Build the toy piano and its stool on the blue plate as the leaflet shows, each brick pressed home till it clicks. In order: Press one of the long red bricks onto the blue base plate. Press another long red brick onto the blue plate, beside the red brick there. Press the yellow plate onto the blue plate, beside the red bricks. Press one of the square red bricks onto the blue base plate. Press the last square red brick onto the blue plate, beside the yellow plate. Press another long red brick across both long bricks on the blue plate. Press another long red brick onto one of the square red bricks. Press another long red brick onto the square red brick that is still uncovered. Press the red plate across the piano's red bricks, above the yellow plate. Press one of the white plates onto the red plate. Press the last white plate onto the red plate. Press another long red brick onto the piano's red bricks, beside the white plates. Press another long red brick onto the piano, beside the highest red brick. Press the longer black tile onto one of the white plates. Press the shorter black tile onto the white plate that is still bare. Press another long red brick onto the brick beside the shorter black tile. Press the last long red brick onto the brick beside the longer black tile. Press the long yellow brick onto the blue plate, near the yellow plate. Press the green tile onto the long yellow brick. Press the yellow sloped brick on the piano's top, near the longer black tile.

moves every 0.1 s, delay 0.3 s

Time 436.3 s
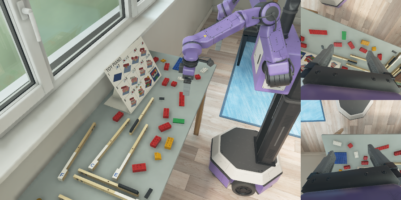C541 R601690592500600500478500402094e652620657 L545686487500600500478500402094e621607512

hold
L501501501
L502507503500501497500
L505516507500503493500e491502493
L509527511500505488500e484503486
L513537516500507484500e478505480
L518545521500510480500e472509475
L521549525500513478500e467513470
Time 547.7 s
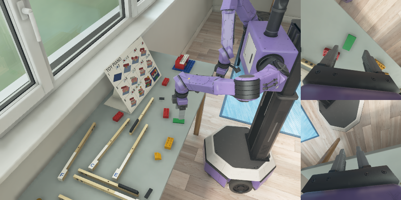C541 R606740561500600500454500411033e612614607 L542740495500600500516500401070e594651444

R500500501 B500500555
B500500546
B500500536
L499500501 B500500526
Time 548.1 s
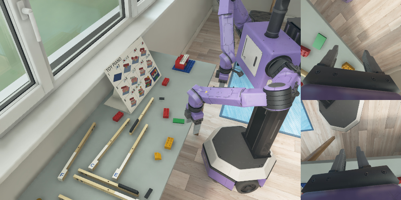C541 R606740547500600500475500403033e600614592 L558740469500600500537500407070e623651429

B500500515
R500500501500501500500 L499500502 B502500505
B508500498
R499500501 L499500501 B519500494
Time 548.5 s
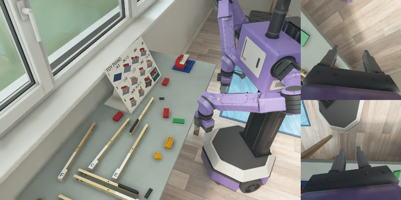C541 R607740542500600500483500401033e597614586 L565740460500600500545500411070e634651426

R498500500500500500500 B531500491
B542499488
B551499486
B558499485
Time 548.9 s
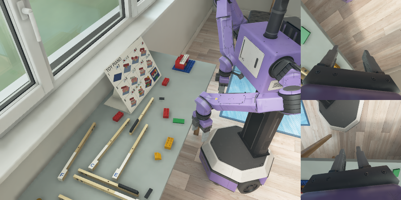C541 R600739542500600500481500402033e590613585 L557739460500600500544500410070e625651425

B563499485
B567499483
B568499483
B566499483
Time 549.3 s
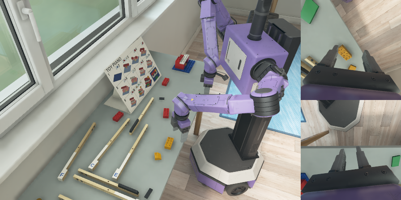C541 R576740540500600500477500403033e569613584 L529740460500600500540500408070e596651422

B562499484
B557499485
B550499487
B541500490
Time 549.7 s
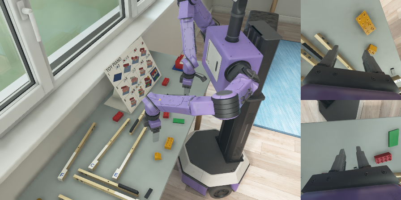C541 R547740538500600500472500404033e543613583 L497740461501600500535500406070e561651420

B531500493
B520500495
hold
hold
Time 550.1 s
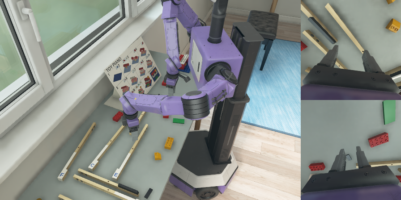C541 R528740538500600500469500405033e526613582 L476740462501600500532500405070e540651419

hold
R497498498500494500500 B501500500
R489497496500485500500
R479494491500470500500
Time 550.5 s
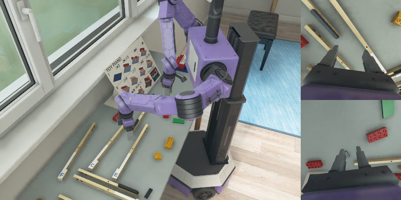C541 R527739538500600500468500405033e524613583 L474740463500600500532500405070e537651419

R472491488500457500500e468521527
R466487484500447501500e463528532
R462487483500441500500
R459487483500439500500
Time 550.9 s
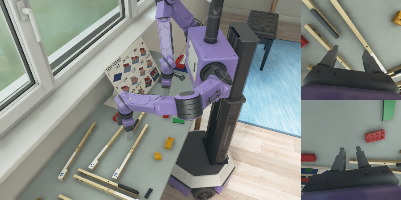C541 R522738536500600500489500401033e520615585 L473740463500600500532500405070e537651419

R459487483500438500500e472535522
R459486482500437501500e475535518
R460486482500437501500e478535513
R459486482500437501500e481533508
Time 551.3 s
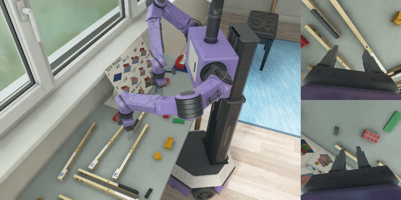C541 R508733530500600500562500421033e506628597 L473740463500600500532500405070e537651419

R459486482500437500500e483533503
R459486482500437500500e486530500
R460487483500438500500e487531496
R460487482500438501500e489530492
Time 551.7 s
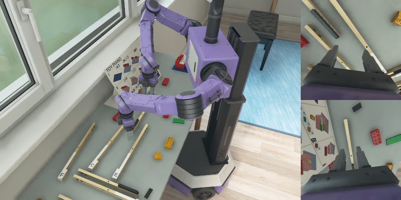C541 R494728524500600500599500483033e499640601 L474740463500600500532500405070e537651419

R460489482500438501500e491529489
R460491482500439501500e493528486
R462494483500442501500e494528483
R466497485500448501500e496525483
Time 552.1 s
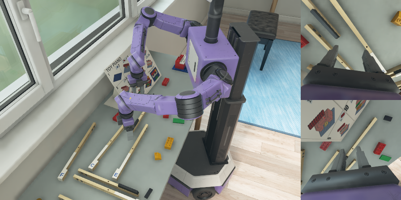C541 R480724518500600500585500553033e495650599 L474740463500600500532500405070e537651419

R470500486500454500500e497525481
R473505487499457500500
R475510488499458500500
R479516490499459501500
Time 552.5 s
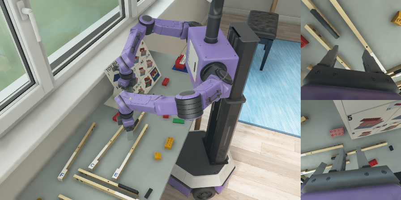C541 R468723514500600501537500593033e493659593 L474740463500600500532500405070e537651419

R483519492500462501500
R487521493500464501500e501523488
R489522494500465501500e502524489
R490524494499464501500e502525490
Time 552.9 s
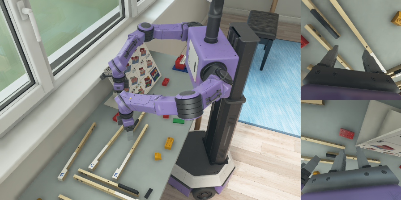C541 R461726511501600500496500600033e493665588 L474740463500600500532500405070e537651419

R490525495499463501500
R492525496499464501500
R494524498500467501500
R496521498500470500500
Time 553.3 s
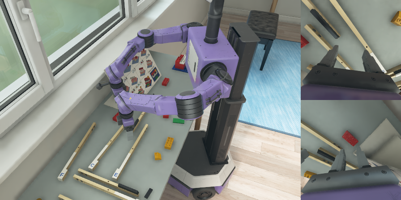C541 R457734509500600500456500590033e494673584 L474740463500600500532500405070e537651419

R498519499500473500500e503516496
R498516499500477500500
R499514500500481500500
R500508500500488500500
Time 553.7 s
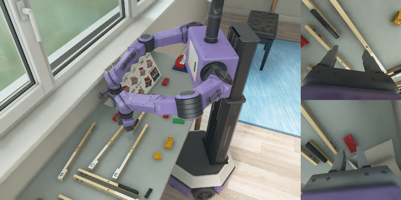C541 R455742508500600500423500563033e495680581 L474740463500600500532500405070e537651419

R500504500
hold
hold
hold
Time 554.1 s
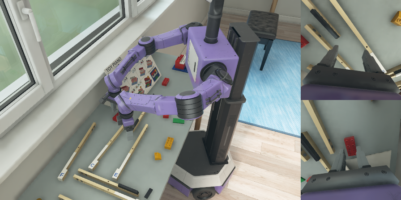C541 R455746508500600500413500549033e495683580 L474740463500600500532500405070e537651419

R500506500
R500512500
R500515500
R500514500
R500511500
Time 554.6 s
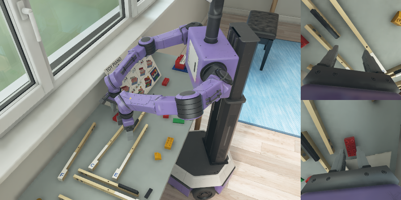C541 R455748508500600500413500549033e496684580 L474740463500600500532500405070e537651419

R500508500
hold
hold
hold
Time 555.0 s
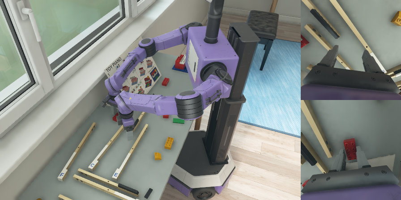C541 R455752507500600500413500549033e496685579 L474740463500600500532500405070e537651419

R500500501499500501468
hold
hold
R500501500
R500500500
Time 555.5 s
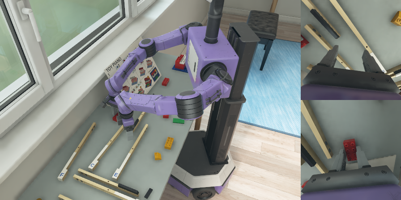C541 R455752508499600500413500549025e496685580 L474740463500600500532500405070e537651419

R500494500
R500486500
R500477500e497491502
R501471500500501499500e497489501
R500466500501505499500e498485501
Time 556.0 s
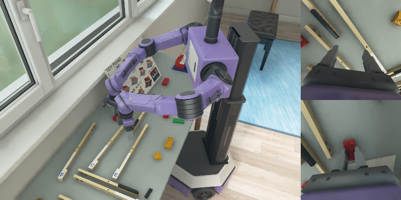C541 R454751508499600499413500549025e496685581 L474740463500600500532500405070e537651419

R500462500501511500500e498481503
R500458500500517500500
R500455501500520500500
R500461501500518500500
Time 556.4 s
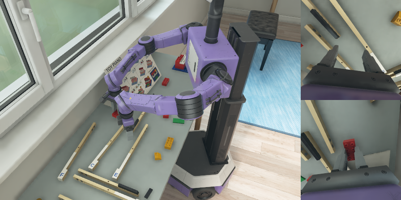C541 R454742508500600499415500552025e495680581 L474740463500600500532500405070e537651419

R501471500500513500500
R501483500500508500500
R500492500
hold
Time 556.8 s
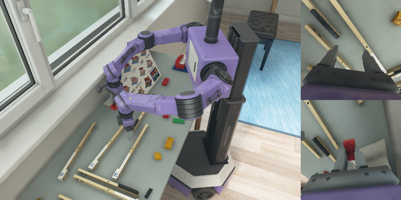C541 R454729508499600500426500567025e494673582 L474740463500600500532500405070e537651419

hold
hold
B496500500
B485500500
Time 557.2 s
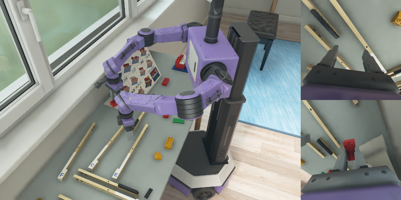C541 R455725508499600500431500572025e494670582 L474740463500600500532500405070e537651419

B470500500
B457500500
B447500500
B442500500
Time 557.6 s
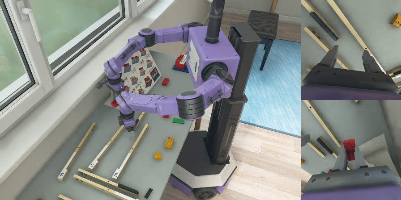C541 R459726508500600500431500572025e500670583 L479741463501600500532500405070e543651420

B443500500
B449500501
B459500501
R498501500500500499500 B473500500
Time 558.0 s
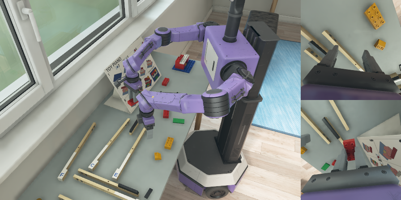C541 R484724510499600500431500572025e524670585 L503740466500600500532500405070e566651422

hold
hold
hold
hold
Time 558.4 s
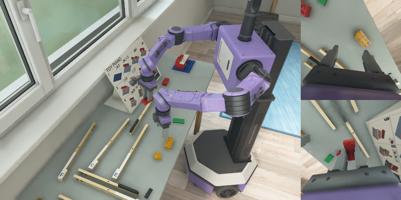C541 R497724512499600500431500572025e536670586 L517739467500600500532500405070e579651423

hold
hold
hold
hold
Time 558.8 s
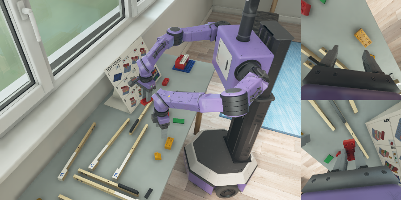C541 R496725512500600500431500572025e535670586 L515740467500600500532500405070e578651423

hold
hold
R504500509500505500500
R508500520500511500500
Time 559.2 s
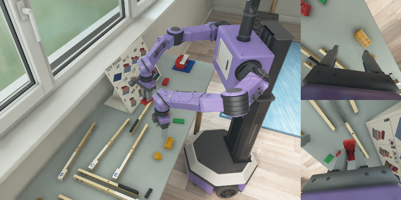C541 R496725512500600500431500572025e536670586 L515740467500600500532500405070e578651423

R514501540500521500500
R521501558500530499500e494490566
R525502572500537499500e500487579
R527502580501541499500e508487583
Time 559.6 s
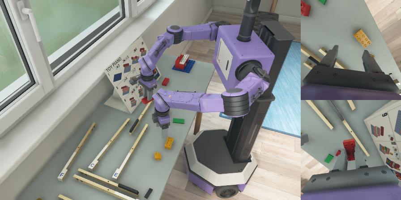C541 R497725515499600500436500577025e535670589 L515740466500600500532500405070e578651423

R527502583501543499500e516485581
R527502583501544498500e524487579
R527503583500544498500e532490577
R527503584500544498500e540491574
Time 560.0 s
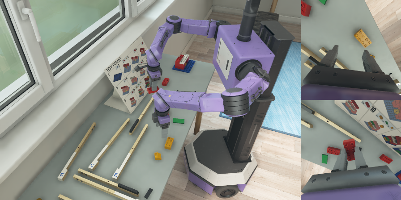C541 R507725542498600499479500598025e536665621 L515740467500600500532500405070e578651423

R527502584500544499500e548495571
R527502583501544499500e556501569
R527502583501544499500
R528502582501544499500
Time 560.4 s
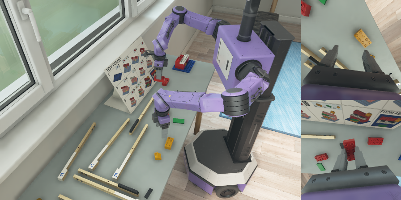C541 R516726570499600499530501595025e549662647 L515740467500600500532500405070e578651423

R530502582501544499500
R532503581501544499500
R533503580501544499500
R535503579500544499500
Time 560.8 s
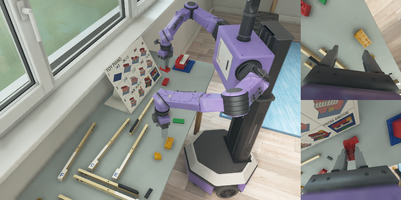C541 R524727594499600499568501573025e566663663 L515740467500600500532500405070e578651423

R538503578501544499500e596533510
R541503577501543499500e594529498
R543503574501542499500e589521488
R543504569501540499500
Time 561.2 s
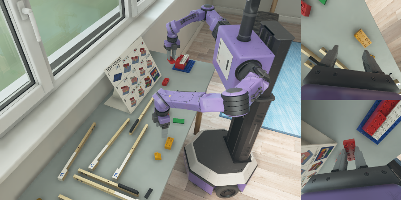C541 R537728623499600499597501524025e604676675 L515740467500600500532500405070e578651423

R537509555501534499500
R529513540501527499500
R517515524501518499500
R509513513501511499500
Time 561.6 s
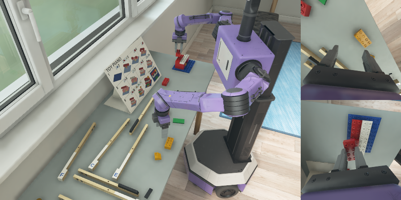C541 R551729646499600499598501479025e632682670 L515740467500600500532500405070e578651423

R503509506
R501505502500503500500
hold
hold
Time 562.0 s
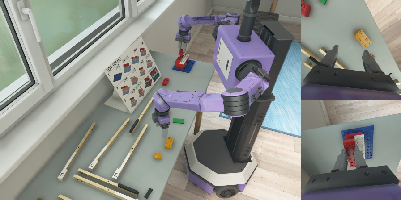C541 R556734652500600500593500463025e638683667 L515740467500600500532500405070e578651423

hold
R499502501
R499504502
R499508501501501500500
R499511500
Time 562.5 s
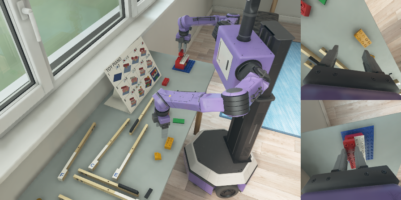C541 R556734652500600500592500461025e639684667 L515740467500600500532500405070e578651423

R500511499
R500509500500500500500
R500507500
R500505500
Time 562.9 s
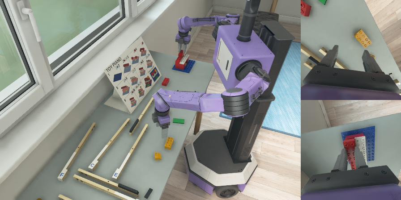C541 R556737652500600500592500461025e638684667 L515740467500600500532500405070e578651423

R500503499
R501501499
R501501499
R501503499
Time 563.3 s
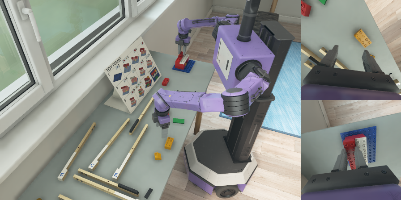C541 R556740652500600500592500461025e638685667 L515740467500600500532500405070e578651423

R500505500
R500508500
R500511500e500505499
R500513500e501508498
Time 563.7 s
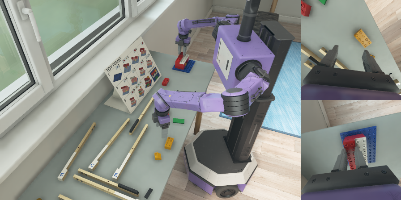C541 R556740652500600500592500461025e638685667 L515740467500600500532500405070e578651423

R500516500e501507498
R500516500
R500517500
hold
